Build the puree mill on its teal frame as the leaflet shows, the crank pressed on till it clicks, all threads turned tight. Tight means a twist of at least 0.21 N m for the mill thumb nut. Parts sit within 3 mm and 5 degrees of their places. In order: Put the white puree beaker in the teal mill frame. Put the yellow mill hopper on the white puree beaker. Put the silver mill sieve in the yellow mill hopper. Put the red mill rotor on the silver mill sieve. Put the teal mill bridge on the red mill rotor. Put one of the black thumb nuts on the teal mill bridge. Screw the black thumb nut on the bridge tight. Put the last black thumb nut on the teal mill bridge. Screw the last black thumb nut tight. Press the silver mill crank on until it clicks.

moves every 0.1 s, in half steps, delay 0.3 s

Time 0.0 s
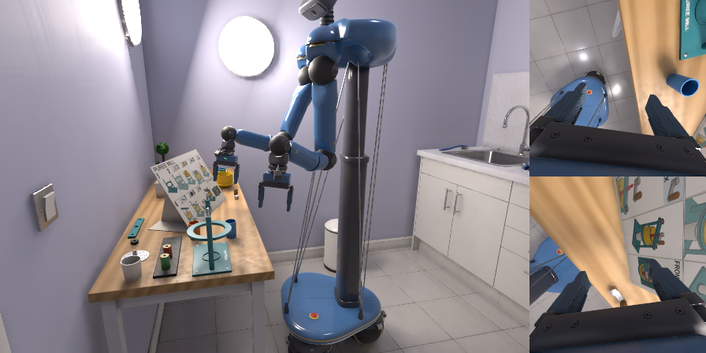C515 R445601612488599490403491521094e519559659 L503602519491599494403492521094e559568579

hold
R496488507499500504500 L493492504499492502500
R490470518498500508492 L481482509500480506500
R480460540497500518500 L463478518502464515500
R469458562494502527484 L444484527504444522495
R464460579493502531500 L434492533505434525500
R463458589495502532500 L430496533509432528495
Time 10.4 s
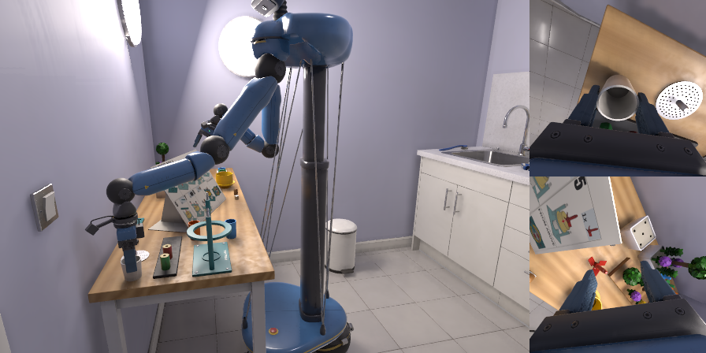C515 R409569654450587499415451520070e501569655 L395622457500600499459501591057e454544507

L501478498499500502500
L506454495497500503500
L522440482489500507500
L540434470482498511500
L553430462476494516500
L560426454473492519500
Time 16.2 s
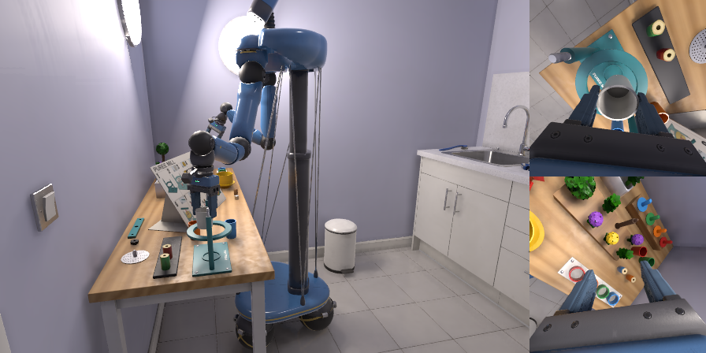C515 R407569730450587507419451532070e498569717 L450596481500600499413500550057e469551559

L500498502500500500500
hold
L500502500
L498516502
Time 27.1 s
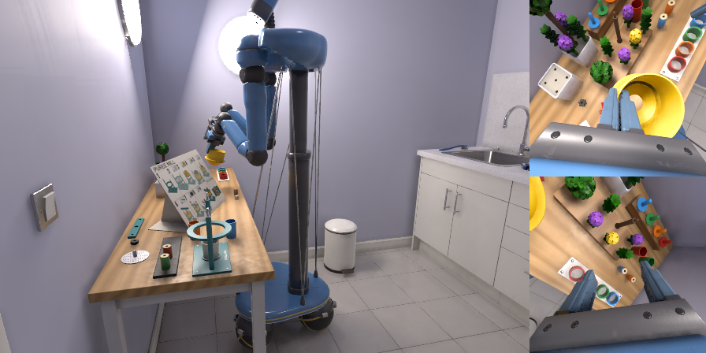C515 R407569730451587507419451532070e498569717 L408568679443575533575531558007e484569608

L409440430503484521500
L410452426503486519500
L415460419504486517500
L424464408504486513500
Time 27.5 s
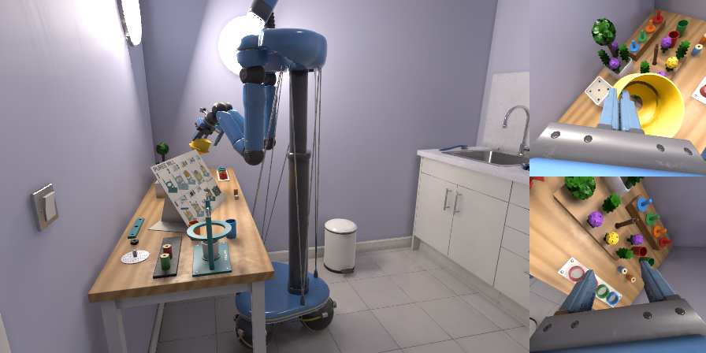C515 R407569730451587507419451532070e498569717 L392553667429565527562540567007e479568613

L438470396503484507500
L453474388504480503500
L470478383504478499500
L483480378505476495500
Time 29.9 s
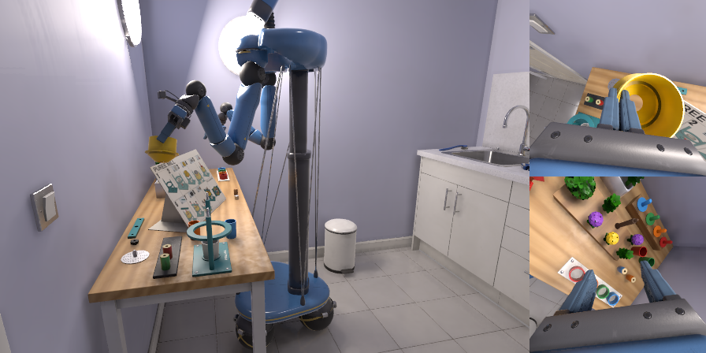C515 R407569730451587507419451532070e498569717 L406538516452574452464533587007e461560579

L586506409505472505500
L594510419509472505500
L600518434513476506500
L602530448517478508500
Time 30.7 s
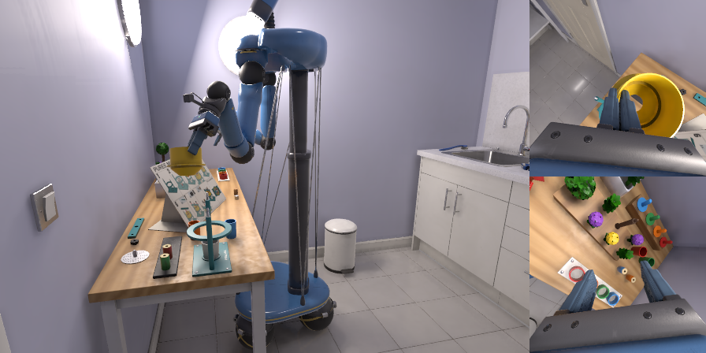C515 R407569730451587507419451532070e498569717 L447546479468579447428516568007e475557566

L525608492516478504500
L512598498512484504500
L506572501510488503500
L502546502506492503500
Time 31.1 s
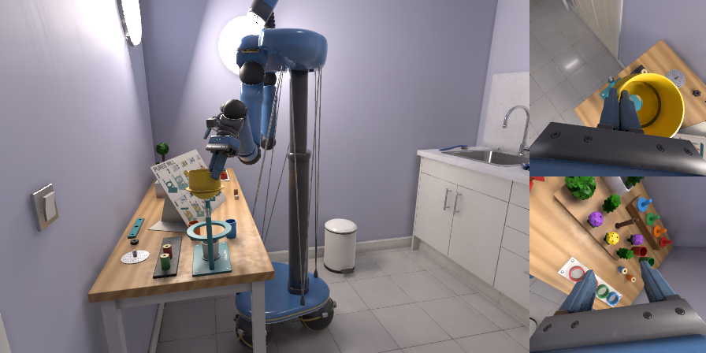C515 R407569730451587507419451532070e498569717 L458566475473584454418505556007e479560571

L500522502
L500506502
hold
hold
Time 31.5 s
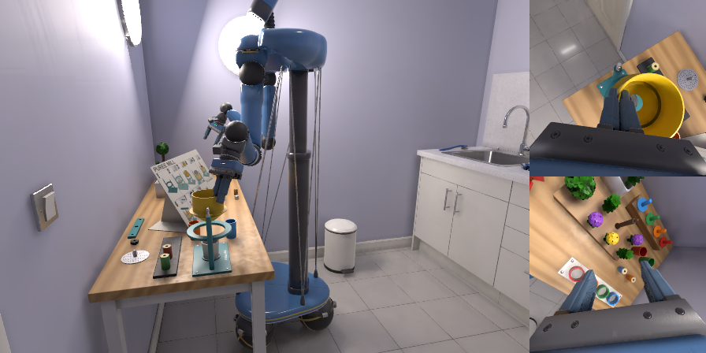C515 R407569730451587507419451532070e498569717 L459581475475586456413500550007e479561574

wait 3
L500496502
hold
hold
L500500500
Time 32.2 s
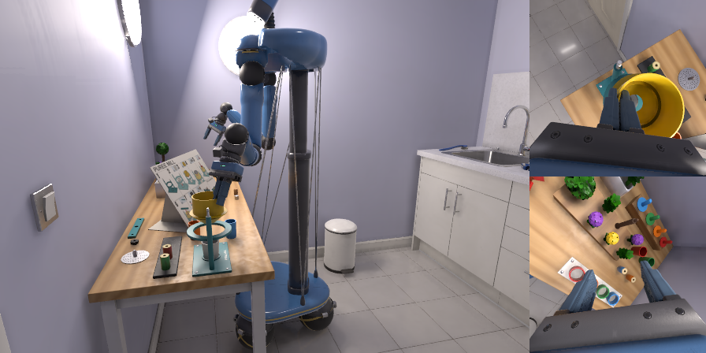C515 R407569730451587507419451532070e498569717 L459581475475586456413500550007e479561574

L500502500502500500500
L498514498
L499528496504500499500
L500540498
L500544498
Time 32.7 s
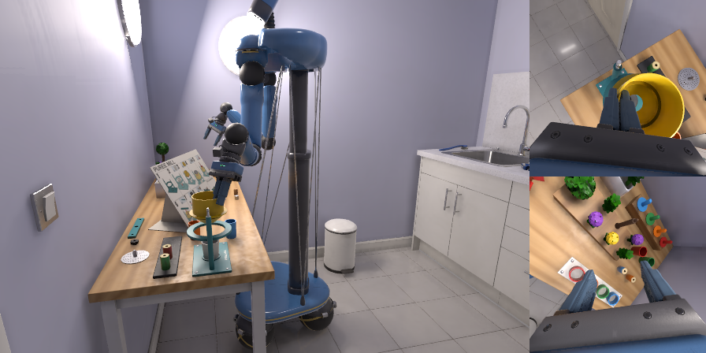C515 R407569730451587507419451532070e498569717 L458581475475587457413500550007e479561574

L500542500
L500532502
L502524502
L502518502
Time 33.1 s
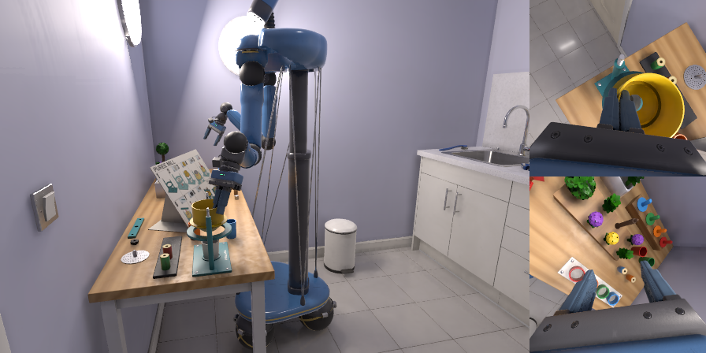C515 R407569730451587507419451532070e498569717 L458591474476588459413500550007e479562576

L500508500
hold
hold
hold
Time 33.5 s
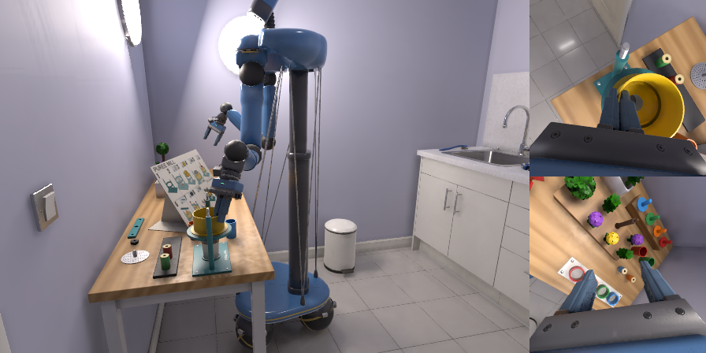C515 R407569730451587507419451532070e498569717 L458595475475587458413500550007e479562577

L500502500500500500514
hold
hold
hold
L500500500
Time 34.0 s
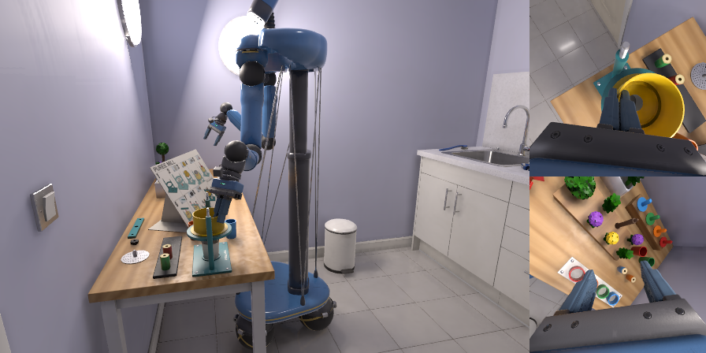C515 R407569730451587507419451532070e498569717 L458596475476587458413500550020e479562577

hold
L500486500
L500466500
L496452499
L490452499498500498500
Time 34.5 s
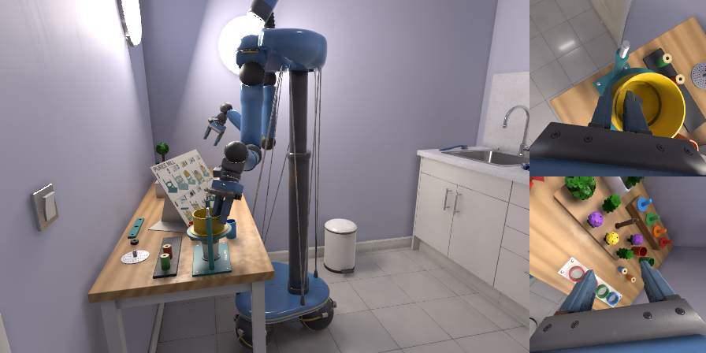C515 R407569730451587507419451532070e498569717 L458595475476587458413500550021e479562577

L470456496495502491518
L441460491492506485500
L417468486491512480520
L403476484490518482500
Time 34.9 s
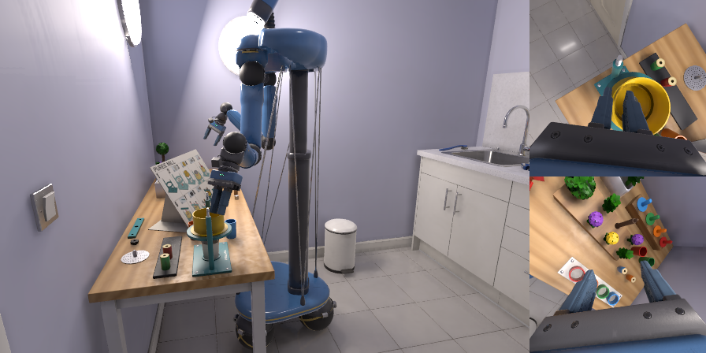C515 R407569730450587507419451532070e498569717 L457586474477587457413502550021e478561574

L399482486494520487500
L403484486497520493500
L423492489498516498500
L449504493500510500500
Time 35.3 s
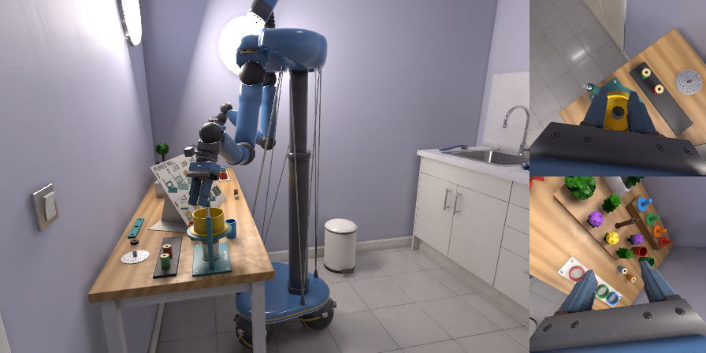C515 R407569730451587507419451532070e498569717 L438579471484587453420516558041e468557569

L474510498
hold
L500500500
hold
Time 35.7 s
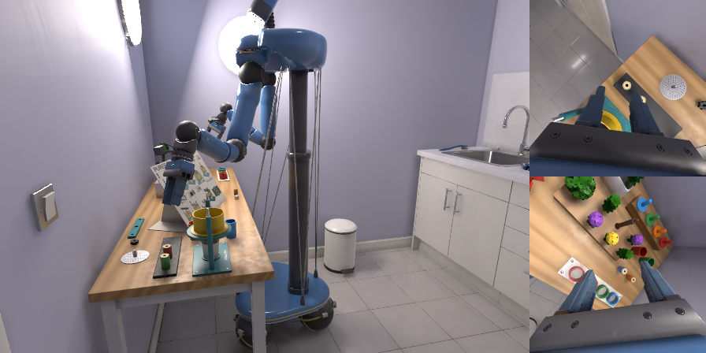C515 R407569730451587507419451532070e498569717 L423579469481587454427519566041e463554565

hold
L500500500
hold
L500502500
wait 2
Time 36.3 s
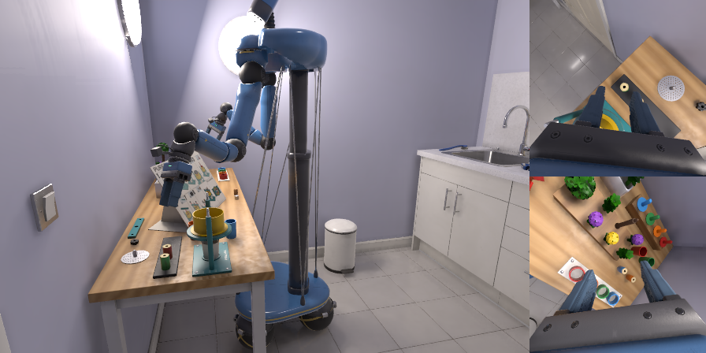C515 R407569730451587507419451532070e498569717 L422579469481587454427519566041e463554565

hold
R500504500 L502504500
R500518500e500518500 L502518500e502520502
R500534500e498536500 L500534500e500538502
R500542500e498544500 L500540502e500544500
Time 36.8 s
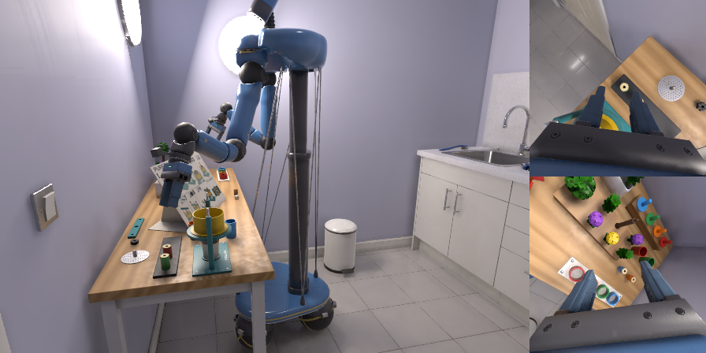C515 R407570730450587507419451532070e498569717 L422581469481587454427519566041e463554566

R500538500e498542500 L498538500e500542500
R500530500e498534500 L500530500e500534500
R500514500e498518500 L500514500e500518500
hold
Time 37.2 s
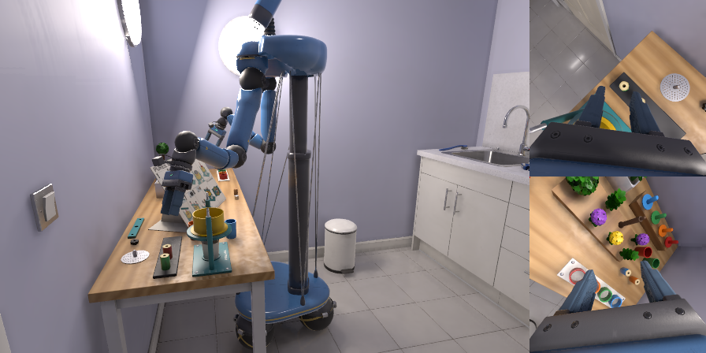C515 R407578730451587507419451532070e498577717 L422589469481587454427519566041e463563566

hold
hold
hold
L489496505498504500500
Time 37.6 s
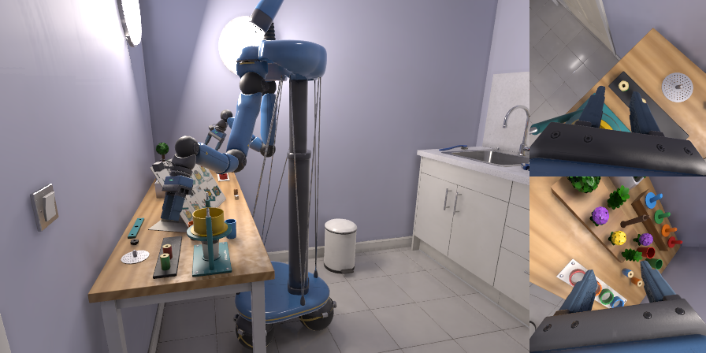C515 R407580730450587507419451532070e497579717 L422590469481587454427519566041e463565566

L477496509498508500500
L455512516498514498500
L438532523498518498500
L427548528498518500500
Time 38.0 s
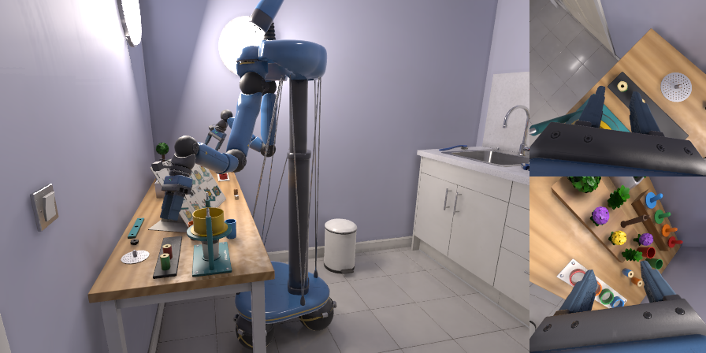C515 R407580730451587507419451532070e497579717 L420590470480586454429519568041e463565566

L421558531502516502500
L421562533507508505500
L421560533515500510500
L419550533520502513500
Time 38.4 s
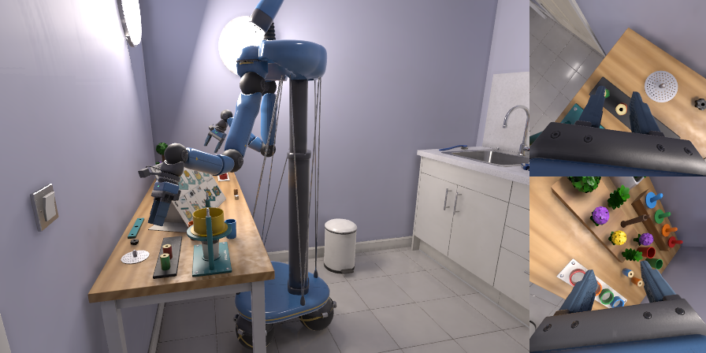C515 R407580730451587507419451532070e497579717 L402602477474587458439519577041e458566569

L421538531521506511500
L445532520515506506500
L470530512510504503500
L489518507504502503500
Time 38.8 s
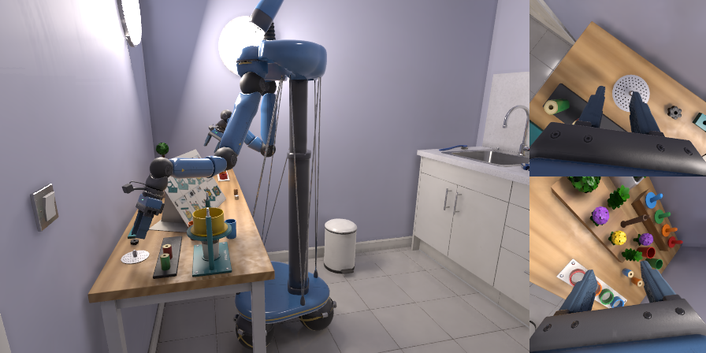C515 R407580730451587507419451532070e497579717 L384612484466590471440503580041e452562566

hold
hold
hold
L502516500500500500496
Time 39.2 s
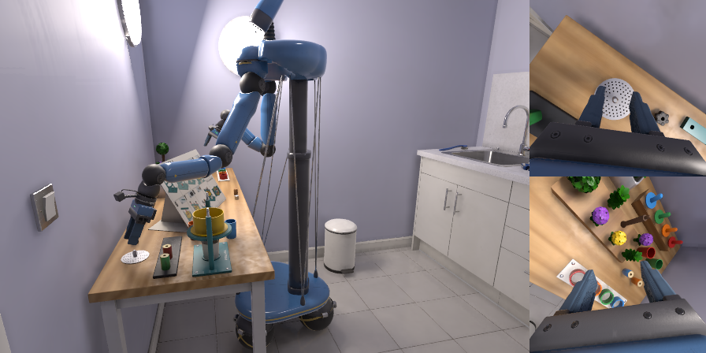C515 R407580730451587507419451532070e497579717 L382616485465590474441500581041e449560565

L502534500500500500486
L502544500
L502544500500500500491
L502536500
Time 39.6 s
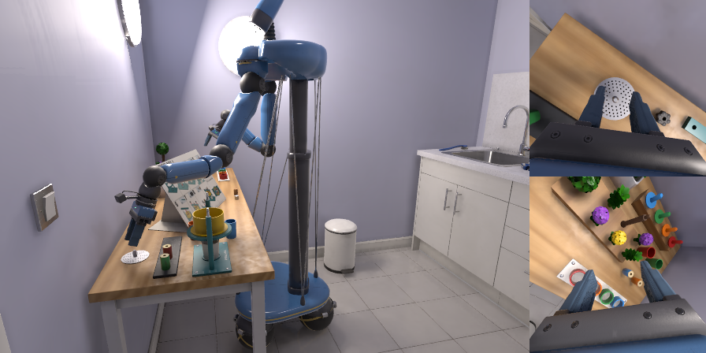C515 R407580730451587507419451532070e497579717 L382621485465590474441500581027e450560565

L502524500
L500512500
hold
hold
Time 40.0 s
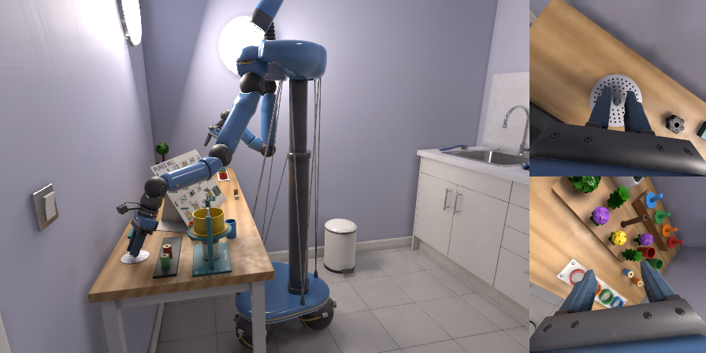C515 R407580730451587507419451532070e497579717 L383628485465590474441500581025e449559564

L502500500500500500482
L502500500
hold
hold
hold
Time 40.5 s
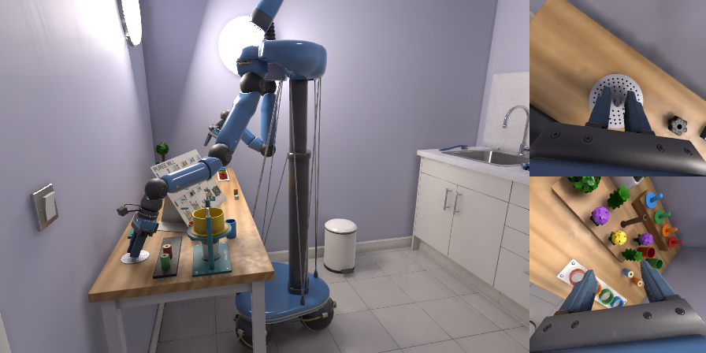C515 R407580730451587507419451532070e497579717 L383628485465590474441500581025e449559564

hold
hold
L500498500500500500495
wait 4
L500498500
hold
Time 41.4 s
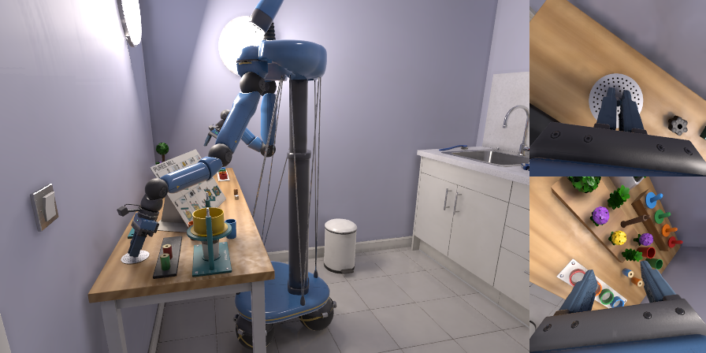C515 R407580730451587507419451532070e497579717 L382628485465590474441500581012e449559564

L500498500
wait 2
L500476500
L502450500
L504426501498498500500
L508410499496498497500
L512400500495498495500
L522400501495498495500
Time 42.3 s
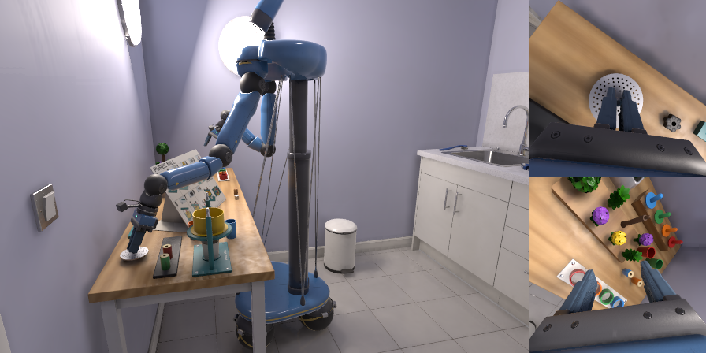C515 R407580730451587507419451532070e497579717 L383618485465590473440501580012e450561565

L538408499492498497500
L557422500491498495500
L575446501491496495500
L589468501491496495500
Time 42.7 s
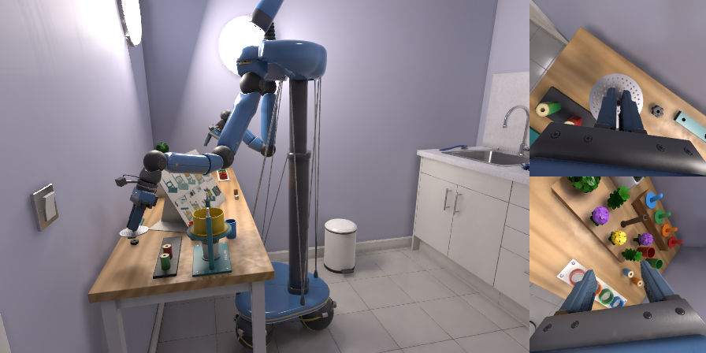C515 R407580730451587507419451532070e497579717 L387599485468589469440506579012e452562567

L600476496489498492500
L602474490489498490500
L601470484491496493500
L598470482494496497500
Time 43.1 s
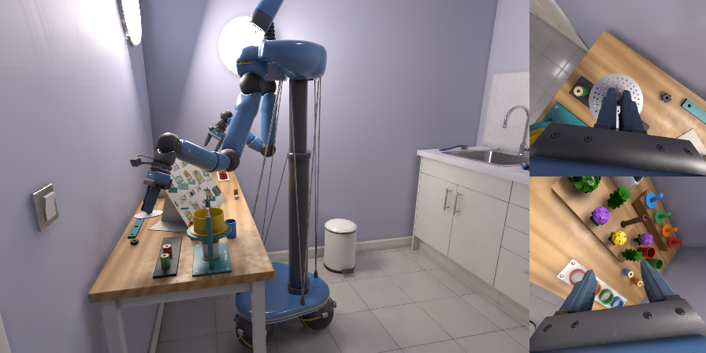C515 R407580730451587507419451532070e497579717 L404588485472588461438514577012e460568571

L599476486504492503500
L600482492515486510500
L594490495520482515500
L583498496520484515500
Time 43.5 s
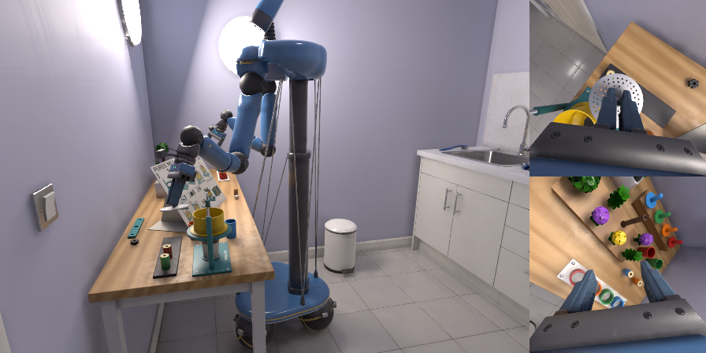C515 R407580730451587507419451532070e497579717 L426582482476587456436520575012e468570572

L559510498515488510500
L532520501509492505500
L512516502
hold
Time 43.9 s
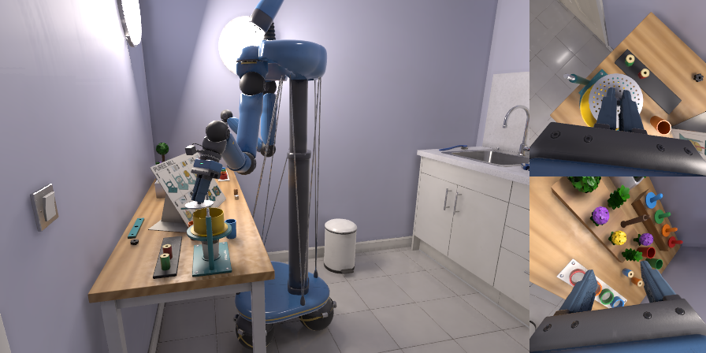C515 R407580730451587507419451532070e497579717 L446581481471589465427503568012e475569569

hold
hold
L502516500505500497500
L502534498507500491500
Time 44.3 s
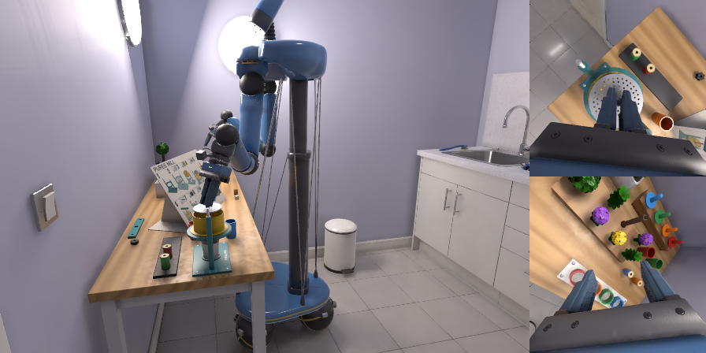C515 R407580730451587507419451532070e497579717 L448583481471590467425500566012e476569569

L500546498
L498552500
L500552502
L500542502500500500500
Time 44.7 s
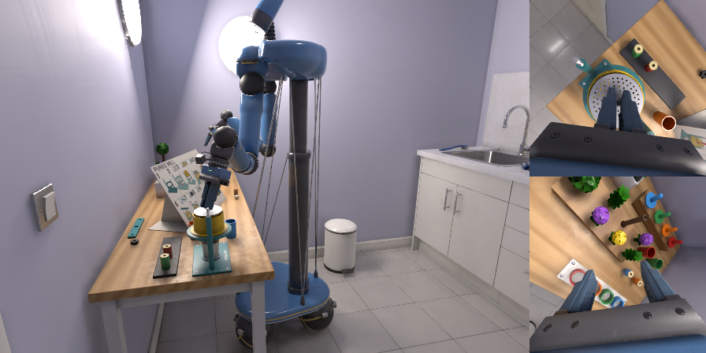C515 R407580730451587507419451532070e497579717 L448590480474592470425501566012e475569569

L502532502
L502522500
hold
L500504502
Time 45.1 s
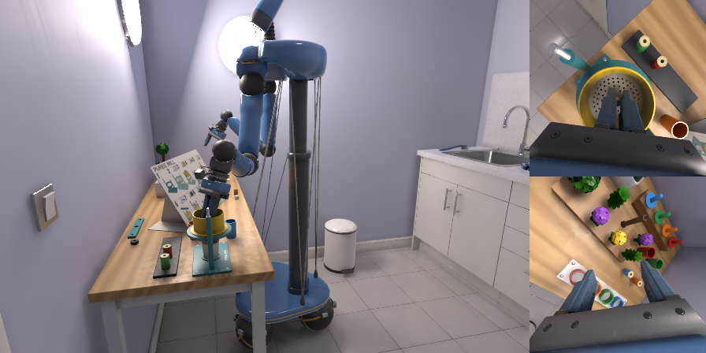C515 R407580730451587507419451532070e497579717 L448599481474592471425500566012e476571573

hold
hold
L500504500502500498513
hold
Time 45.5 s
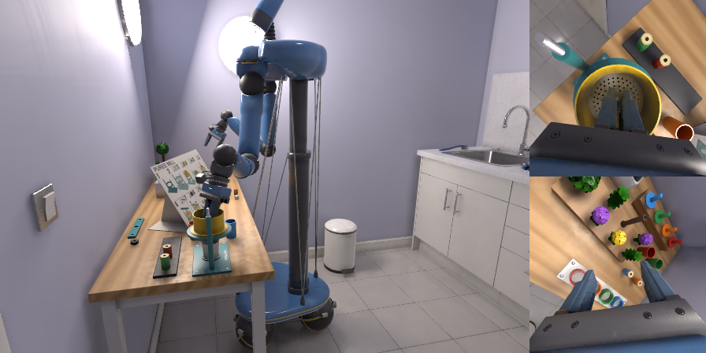C515 R407580730451587507419451532070e497579717 L448601481474592470425501566012e476571573

hold
hold
hold
hold
L500488502
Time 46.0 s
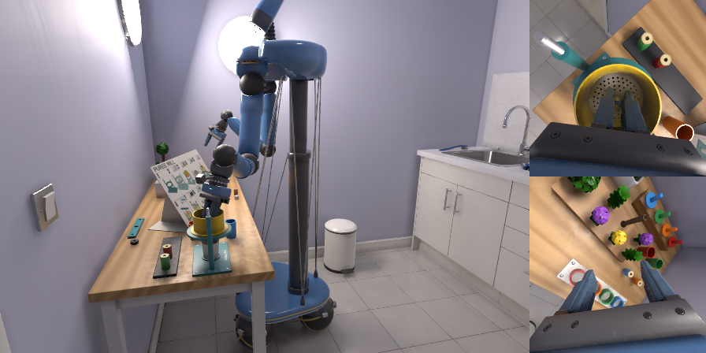C515 R407580730451587507419451532070e498579717 L448601481474592470425501566025e476571573

L500468502
L502450500
L500442498
L504438501498498500518
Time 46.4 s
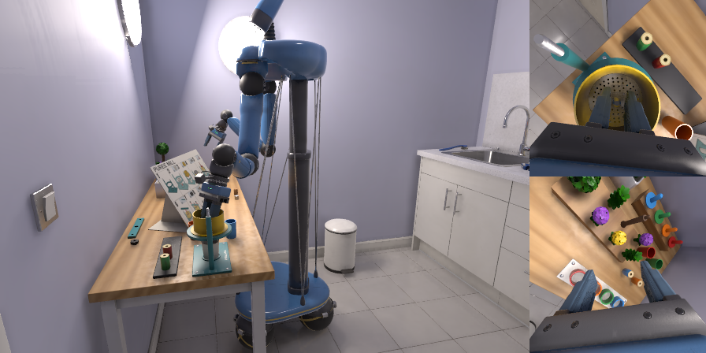C515 R407580730451587507419451532070e497579717 L448598481475592471425501566025e476571572

L510434501495496495500
L527434508489494490540
L548434519482492483540
L560442531480494481538
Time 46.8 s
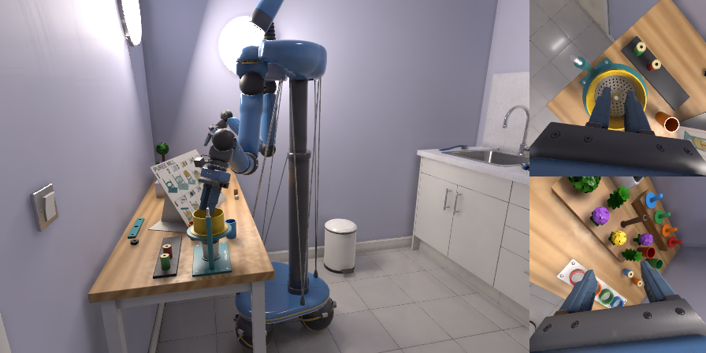C515 R407580730451587507419451532070e497579717 L450583481478592467424505565026e475569569

L559452539482498483500
L548470535488500486500
L533490525493500491500
L518500513495500493500
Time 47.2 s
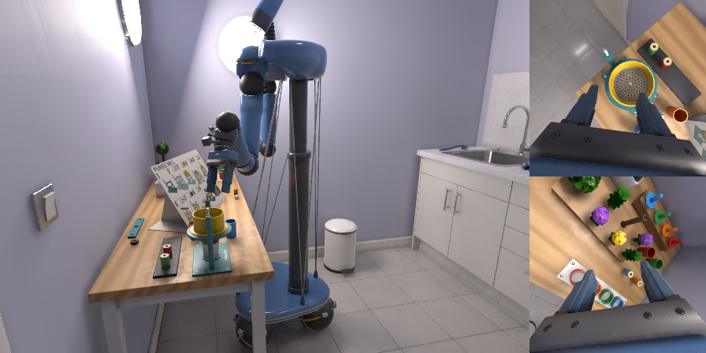C515 R407580730451587507419451532070e497579717 L462571488490588454423523560071e477571574

hold
L500502500500500500500
hold
hold
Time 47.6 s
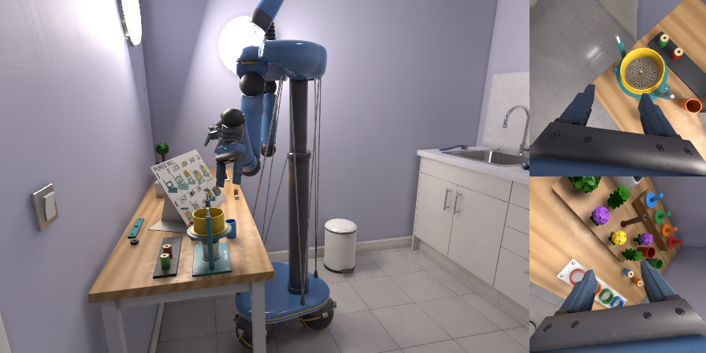C515 R407580730451587507419451532070e497579717 L465570491494587451424528559071e478573578

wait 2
B499503500
B497508500
B495514500
B493520500
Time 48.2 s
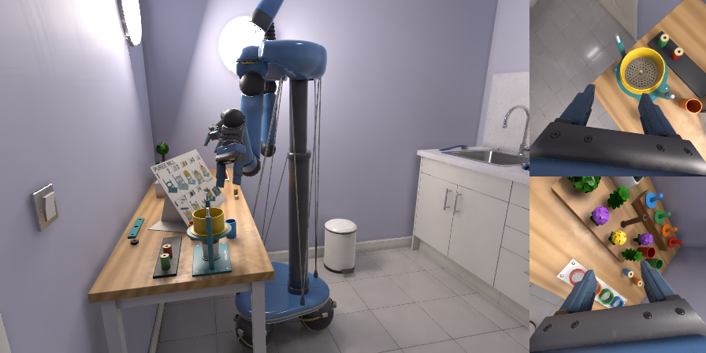C515 R407580730451587507419451532070e498579717 L465570490493587451424527559071e478573577

B491525500
B489529500
B488533501
B487537501
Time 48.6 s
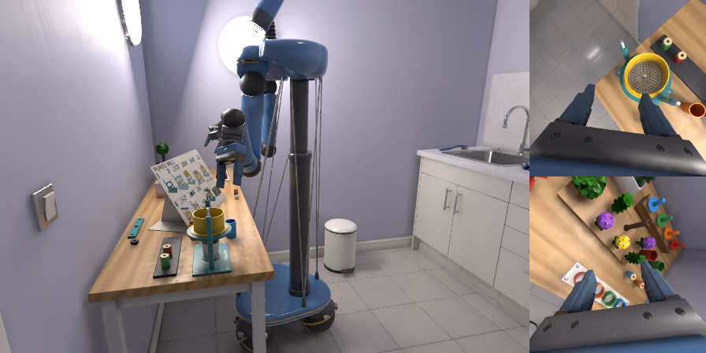C515 R409580721451587507419451532070e499579708 L467570482493587451424528559071e480573569

B486539500
B486541500
B485543501
B485543501
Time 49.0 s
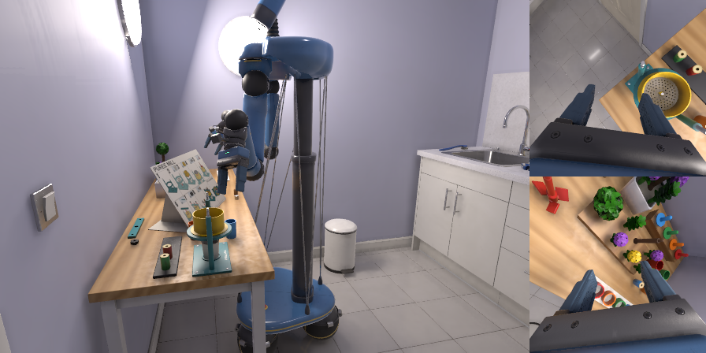C515 R412580704451587507419451532070e503579692 L471570465493587451424527559071e483573552

B485542500
B485541500
B486539501
B487536501
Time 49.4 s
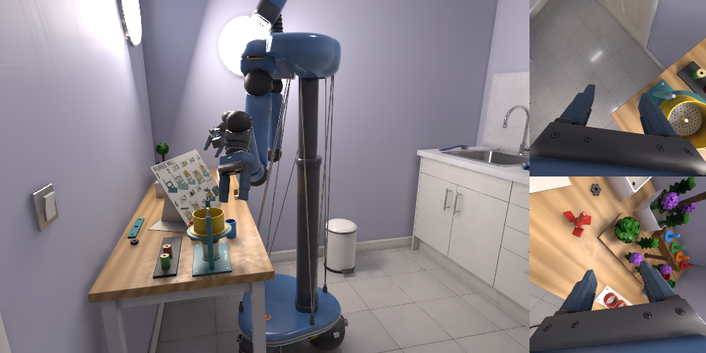C515 R416580684451587507419451532070e507579672 L475571445493587451424527559071e487573532

B488533500
B489530500
B491525501
B493519501
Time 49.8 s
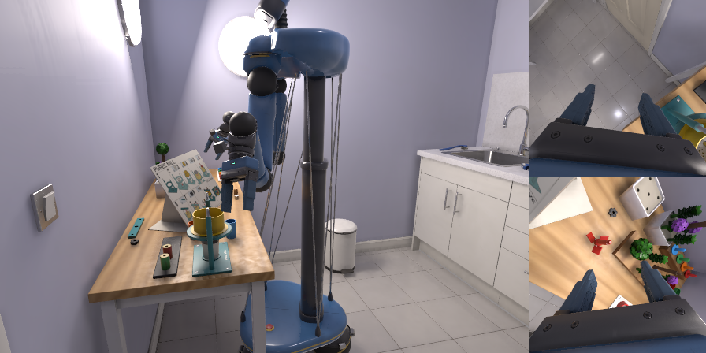C515 R420580667450587507419451532070e510579655 L479571428494587451424527559071e491573515

B495514500
B497509500
hold
hold
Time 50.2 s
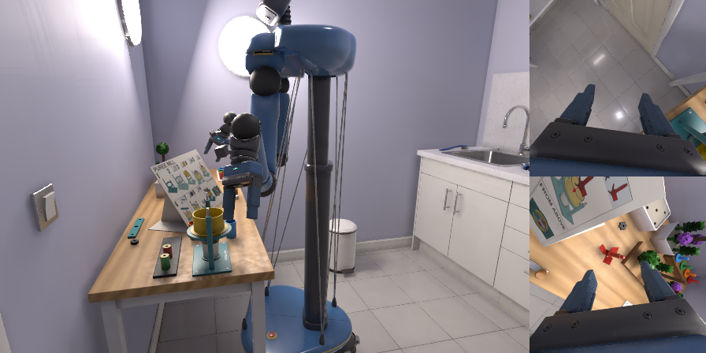C515 R422580657450587507419451532070e512579645 L482571418494587451424527559071e493573505

hold
R497494504496506501500
R496488501492514501495
R492496501488522502500
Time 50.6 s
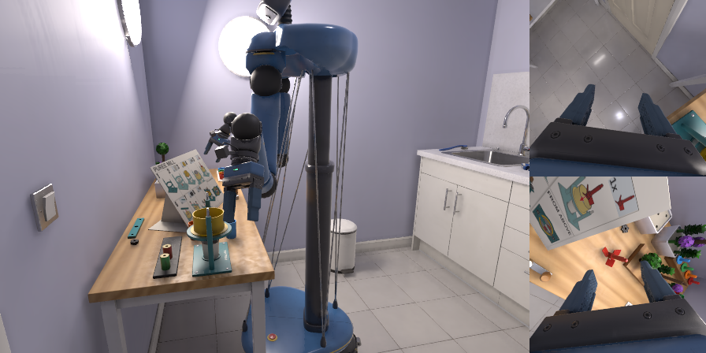C515 R422580656451587507419451532070e512579644 L482570417494587451424527559071e493573504

R488510502484528502486
R487518506482530501500
R487520508481530503485
R487524506481530503500
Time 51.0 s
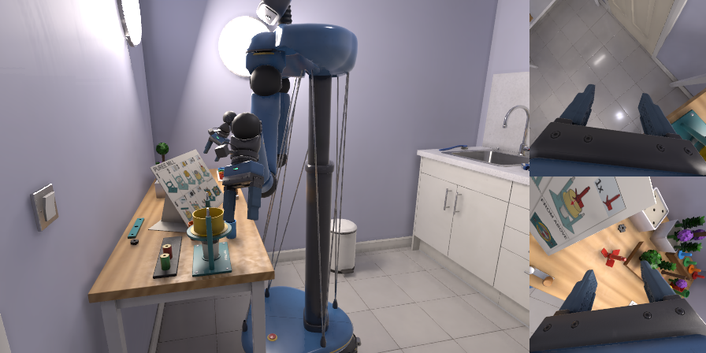C515 R420580657451587506426454549061e510579644 L482571417494587451424527559071e493573504

R487524506483530504500
R485524506484532502500
R483522506484532502500
R480518509483530504500
